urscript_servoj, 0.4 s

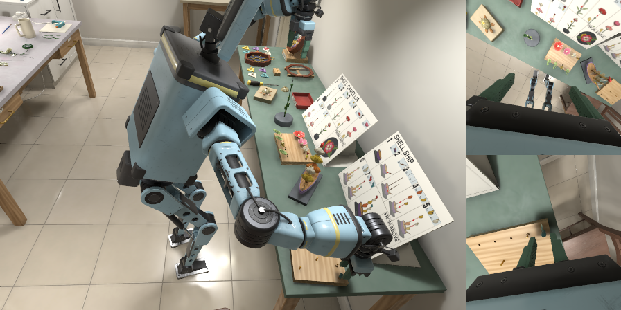R joints -16 82 37 83 85 -85 10, 355 -674 74, 0 0 -100, -37 -93 0, 28. L joints 144 15 -80 69 -69 115 -119, 504 81 443, 0 0 -100, 0 -100 0, 110. Torso joints 416. Base. Camera -170 -936 890, 30 69 -66, 94 -33 8
servoj([-0.2801, 1.4388, 0.6505, 1.4537, 1.4783, -1.4794, 0.1805]) # right
rq_move(190) # right
servoj([2.5182, 0.2582, -1.3948, 1.2001, -1.1961, 2.0039, -2.0705]) # left
rq_move(0) # left
set_torso([0.416])
set_base([0.000, 0.000, 0.0000])

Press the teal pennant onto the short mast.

servoj([-0.2887, 1.4486, 0.6093, 1.4449, 1.4914, -1.4304, 0.1806]) # right
